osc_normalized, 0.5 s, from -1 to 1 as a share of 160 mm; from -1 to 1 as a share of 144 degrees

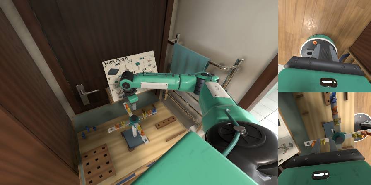R 547 -336 1088, -2 -12 -99, -97 22 -1, 28. L 5 401 704, 0 0 -100, 100 3 0, 30. Base. Head -38 42. Camera 119 -53 1657, 59 -46 -66, -61 -79 0

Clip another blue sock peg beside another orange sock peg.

[0.427, 0.578, -0.373, 0.057, -0.016, -0.017, 0.48, 0.000, 0.000, 0.000, 0.000, 0.000, 0.000, 0.45, 0.000, 0.000, 0.000, 0.000, 0.000]
